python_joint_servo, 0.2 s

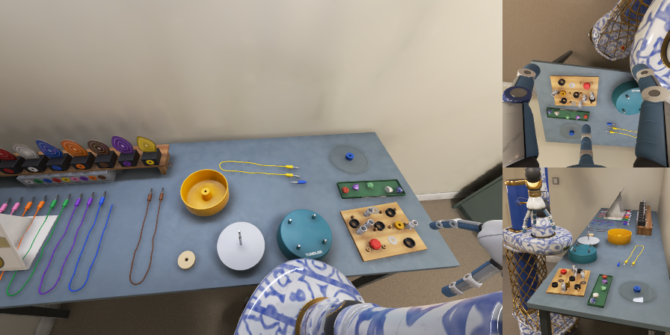R joints 39 -8 -7 123 -1 65 -135, 267 -213 278, 0 0 -100, 0 100 0, 142, tips 0 -82 147, 71 41 147, -71 41 147. Torso joints 585. Base. Head 19 52. Camera 11 175 753, 58 20 -79, 32 -95 0
arm.servo_j([0.674, -0.143, -0.114, 2.152, -0.018, 1.131, -2.351])
arm.gripper.move(0.142)
arm.move_thumb(0.000, -0.082, 0.147)
arm.move_index(0.071, 0.041, 0.147)
arm.move_middle(-0.071, 0.041, 0.147)
torso.move(0.585)
base.move(0.000, 0.000, 0.000)
head.move(0.327, 0.909)

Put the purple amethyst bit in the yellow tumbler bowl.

arm.servo_j([0.668, -0.136, -0.108, 2.154, -0.016, 1.123, -2.348])
